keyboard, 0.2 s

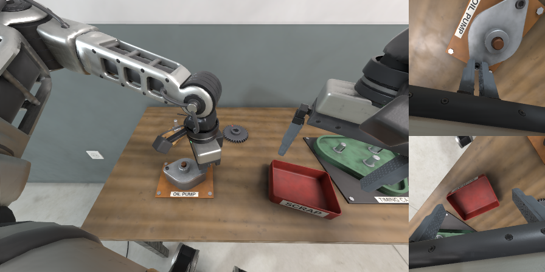R 195 194 135, 0 100 0, -83 -1 55, 110. L -5 322 216, 0 100 0, -30 0 95, 9. Base. Head 19 44. Camera 1211, 0 70 72, 100 0 0

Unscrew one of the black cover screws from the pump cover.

L> q25 x9
